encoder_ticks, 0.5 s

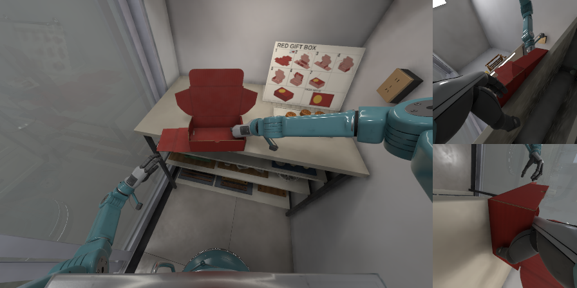R joints 96 31 -118 87 29 -18 -6, 647 -114 829, 79 -12 -60, -1 98 -22, 4, tips 16 38 123, 22 58 124, 5 56 124. L joints 16 11 20 54 127 -77 -142, 516 267 746, 84 -46 -29, -9 41 -91, 60, tips 15 -9 124, 22 -84 125, 4 -85 125. Torso joints 254. Base. Head 0 50. Camera 165 0 1304, 64 0 -77, 0 -100 0
3140,2404,705,3039,2373,1849,1978,4,16,38,123,22,58,124,5,56,124,2227,2171,2271,2664,3492,1170,430,60,15,-9,124,22,-84,125,4,-85,125,254,0,0,2048,2047,2622

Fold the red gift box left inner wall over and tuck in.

3119,2402,715,3030,2355,1842,1980,0,19,67,110,20,41,117,5,50,120,2285,2180,2225,2711,3448,1241,517,60,15,-10,124,21,-85,125,4,-85,125,255,0,0,2048,2047,2622
